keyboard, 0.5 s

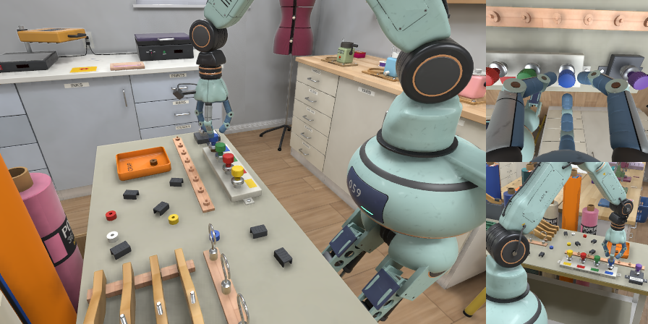R -84 324 755, 0 100 0, 12 1 99, 36, tips 0 -26 147, 22 13 147, -22 13 147. Base. Camera 412, 0 50 87, 100 -1 0

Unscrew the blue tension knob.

> a1 f18 w1 e11 x1
